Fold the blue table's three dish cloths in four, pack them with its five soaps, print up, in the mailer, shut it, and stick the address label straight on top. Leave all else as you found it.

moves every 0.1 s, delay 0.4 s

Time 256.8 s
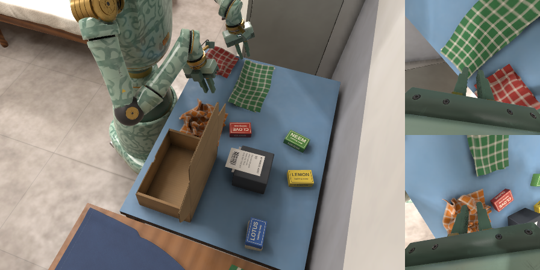C555 R504736461532594489588466468018e441712418 L541744513532594490407528475018e510712587

R490497489501501505500 L505505489499485505500
R489498489501501505500 L504505488499485505500
R489498489502500505500 L504505488499484505500
R489497489502500505500 L504505488500484505500
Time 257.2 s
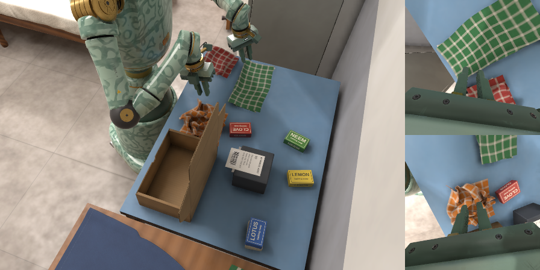C555 R499735456523597492591475467018e439707412 L543745508524597494413519454018e511712578

R489497489502500505500e491493492 L504505489500485505500
R489497489502500504500 L505505488499485504500
R489497489502500504500 L505505488499485504500
R489497489501500505500 L504505488499485505500
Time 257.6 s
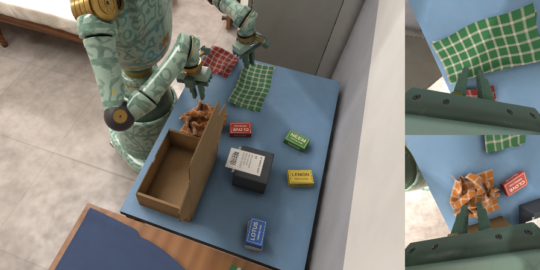C555 R494734451516599494593483466018e436703406 L545748503517599498425511435018e511712570

R490497489501500505500 L504505488499485505500
R490497490502500505500 L504505489499485505500
R490497491502500504500 L504504490499487504500
R493498493501500503500 L503502492499490503500
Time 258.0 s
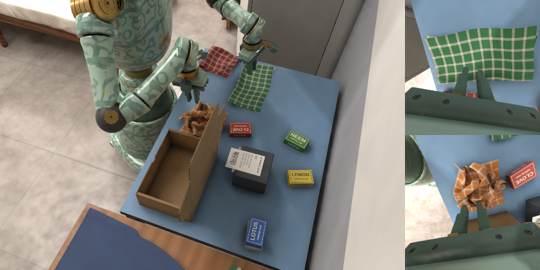C555 R489732446510599497594490466018e432699402 L547750498510600501442506419018e512710562

R495499495501500502500 L501502495499494502500
hold
R499499500500500501500 L500499500500499500500
L500499500
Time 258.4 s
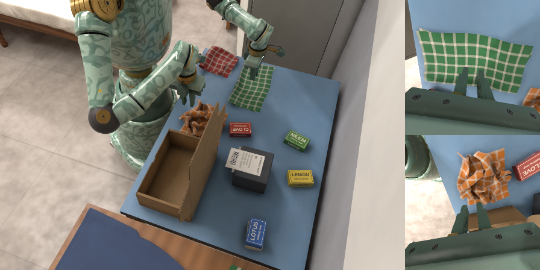C555 R485731441502600500594498466018e428694398 L549753492501600501462501408018e512706554

hold
hold
L500500501500500500528
L500503501
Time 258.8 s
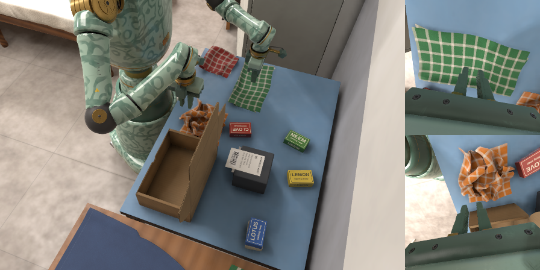C555 R484731440500600500594500466018e427693398 L549753492500600500466500406018e512706553

L500506501500499499500
L499511501500498499500
L499514501500497500500
L499512500
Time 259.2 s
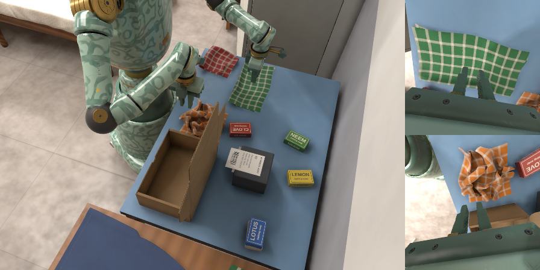C555 R484731440500600500594500466018e428693398 L549753491500600500466500406046e512706553

L499508500499498500500
hold
L500501500
L500500500
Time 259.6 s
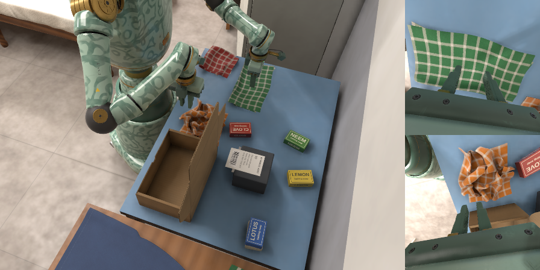C555 R484731440500600500594500466018e428693398 L549758492500600501469501405046e511707553

hold
hold
L500501500
L500502500
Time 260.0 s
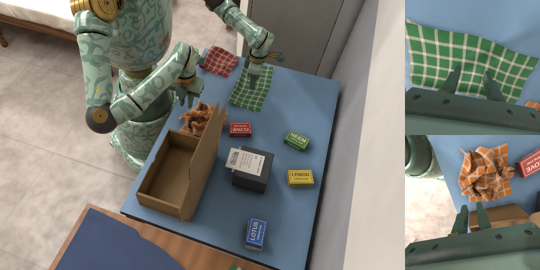C555 R484731440500600500594500466018e428693398 L549760492500600500470500404046e511707554

L499502500
L499503500
L500503500
L500503500
L500502501
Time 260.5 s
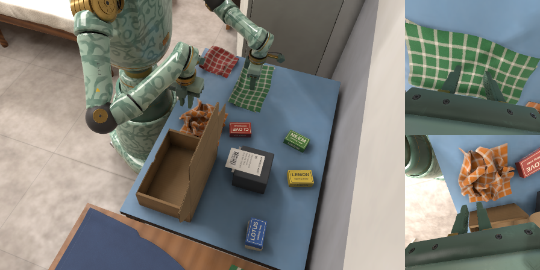C555 R484731440500600500594500466018e428693398 L549761492500600500470500404046e511708554

L500502501
L500503500
L499503500
hold
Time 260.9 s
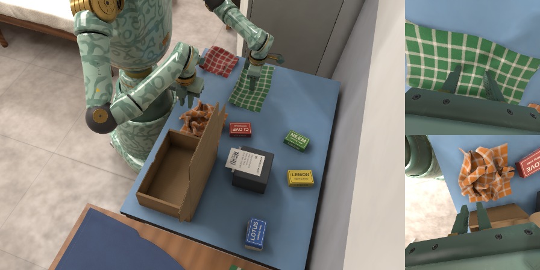C555 R484731440500600500594500466018e428693398 L549762492500600500470500404046e511708553

hold
R500500500
hold
hold
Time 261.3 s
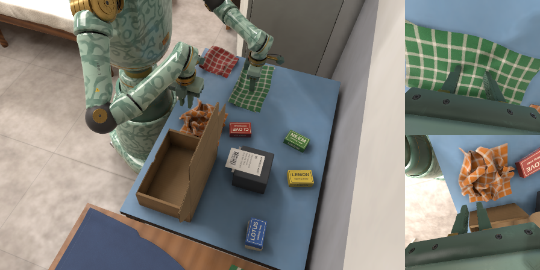C555 R484731440500600500594500466018e428693398 L549763492501600500470500404046e511708553

L500503500500500500493
hold
L499503500500500501493
hold
L499502501500500500493
hold
L499503501500500500493
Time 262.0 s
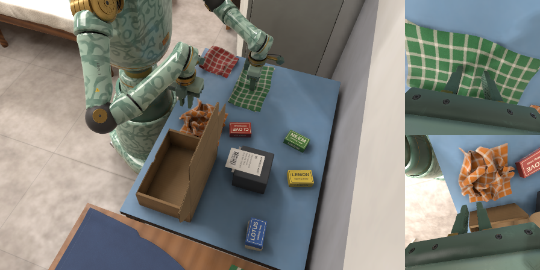C555 R484731440500600500594500466018e428693398 L549763492501600500470501405040e511708553

hold
L500503501500500501493
hold
L499503501500500500493
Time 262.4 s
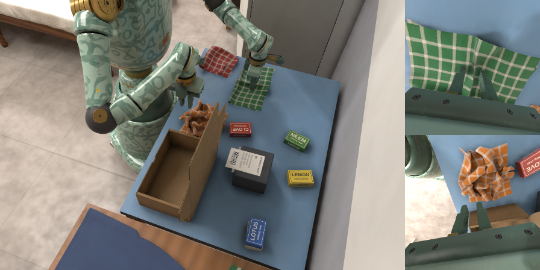C555 R484731440500600500594500466018e428693398 L549763492501600500470501405029e511708553

hold
L499503501500500500497
hold
L499503501500500500497
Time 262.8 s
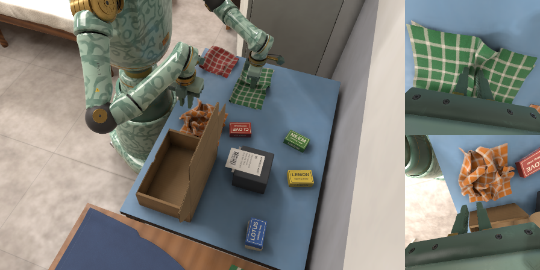C555 R484731440500600500594500466018e428693398 L549763492500600500470500405017e511707553

hold
hold
hold
hold
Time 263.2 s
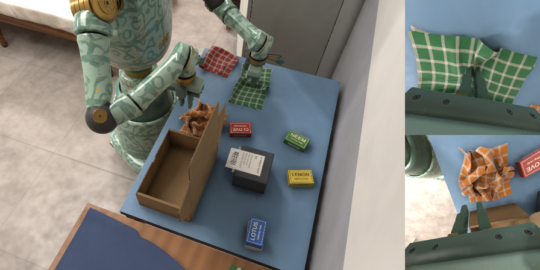C555 R484731440500600500594500466018e428693398 L549763492501600500470500405007e511708553

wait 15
L499498501
L499493501
L499485501500501501500
L498478501500502501500
L498474501500502500500
L498473501500503500500
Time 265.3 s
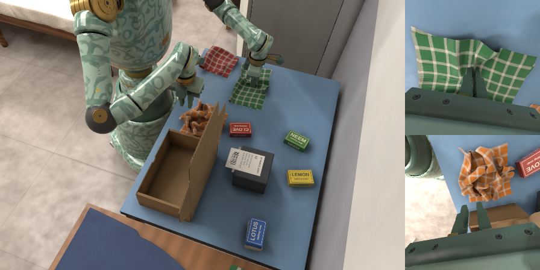C555 R484731440500600500594500466018e428693398 L549762492501600500470500405004e511708553

L497474500501505501500
L496475499501507501500
L494476498500511500500
L493477498500514500500
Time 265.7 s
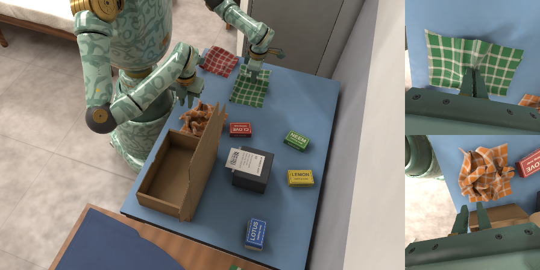C555 R484731440500600500594500466018e428693398 L548752492500600499468500405004e512707554

L492478498500516500500e510491501
L492478497500516501500e515486504
L492479497500516501500e517483505
L491481498500516500500e517483506
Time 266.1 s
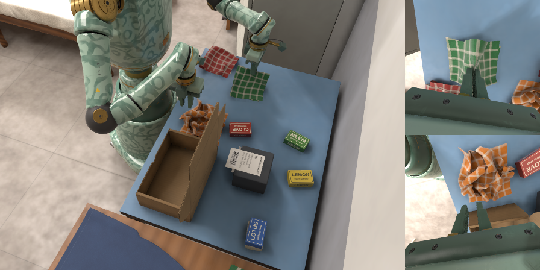C555 R484731440500600500594500466018e428693398 L546742491500600500455500411004e514705553

L490486498500517500500e514486505
L490492497500517501500e510488503
L490496496500516501500e507491502
L490498497500516500500e506493502
